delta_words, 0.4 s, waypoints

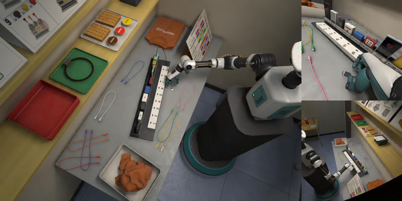R 196 1319 804, 7 93 -35, -98 0 -20, 15, tips 17 25 106, 17 68 107, 6 43 74, -10 40 66, -21 39 60. Base. Camera 1352, 2 89 45, 100 -2 0

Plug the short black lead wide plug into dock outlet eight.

R right 3 down 29 near 5 cw 2 open 1t500500500i500499500m500500500r500500500l500500500 B500500500
